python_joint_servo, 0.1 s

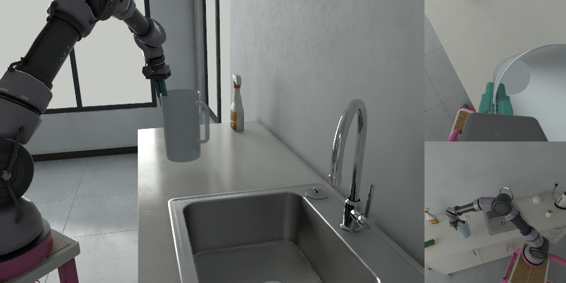R joints -2 39 20 77 -36 64 -6, 919 80 239, 22 3 -98, 25 -97 3, 3. Camera -58 -802 539, 78 54 -33, 56 -83 -2
arm.servo_j([-0.043, 0.682, 0.357, 1.335, -0.627, 1.119, -0.097])
arm.gripper.move(0.003)

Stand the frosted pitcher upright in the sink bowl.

arm.servo_j([0.047, 0.612, 0.375, 1.462, -0.609, 1.066, -0.064])
arm.gripper.move(0.000)
